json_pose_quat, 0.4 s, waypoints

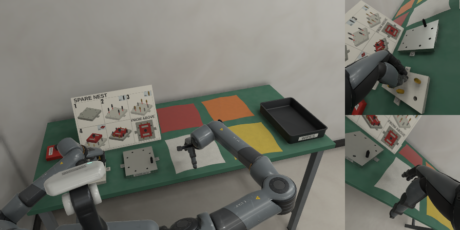R 571 -265 921, 0 0 -100, 99 17 0, 96, tips 17 -13 122, 29 106 123, 6 107 125, -18 107 121. L 590 165 867, 0 0 -100, -84 54 0, 0, tips 17 -39 122, 24 -52 124, 6 -58 124, -13 -41 60. Base. Camera -315 -205 1778, 82 1 -58, -3 -100 -6
{"right": {"position": [0.571, -0.265, 0.921], "rotation": [0.000, 0.645, 0.764, -0.002], "gripper": 0.096, "thumb": [0.017, -0.013, 0.122], "index": [0.029, 0.106, 0.123], "middle": [0.006, 0.107, 0.125], "ring": [-0.018, 0.107, 0.121]}, "left": {"position": [0.590, 0.165, 0.867], "rotation": [0.001, 0.478, -0.878, -0.002], "gripper": 0.000, "thumb": [0.017, -0.039, 0.122], "index": [0.024, -0.052, 0.124], "middle": [0.006, -0.058, 0.124], "ring": [-0.013, -0.041, 0.060]}, "base": [0.000, 0.000, 0.000]}

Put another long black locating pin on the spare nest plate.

{"right": {"position": [0.571, -0.266, 0.921]}, "left": {"position": [0.591, 0.165, 0.871], "thumb": [0.019, -0.055, 0.116], "index": [0.023, -0.045, 0.121], "middle": [0.006, -0.048, 0.119], "ring": [-0.013, -0.042, 0.056]}}
